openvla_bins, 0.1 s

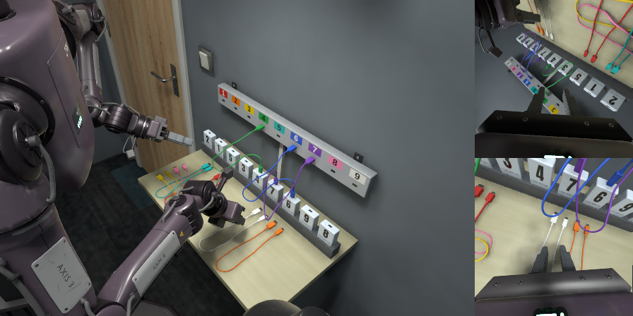R -2 176 955, 42 43 80, 84 15 -52, 23. L -150 -47 1003, 91 30 27, -29 2 96, 36. Base. Camera 796, 0 -77 -63

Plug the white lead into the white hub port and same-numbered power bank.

137 120 137 135 138 147 54 128 128 128 128 128 128 83 128 128 128
